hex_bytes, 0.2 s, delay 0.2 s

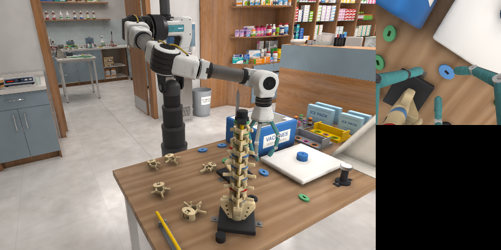R 274 486 905, 1 100 -3, 53 -3 -85, 65, tips 0 -39 200, 34 19 200, -34 19 200. Base. Camera 566, -1 36 93, 100 3 0

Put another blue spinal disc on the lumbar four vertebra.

7FD806827810808811A07800800800800800800800800800800800800
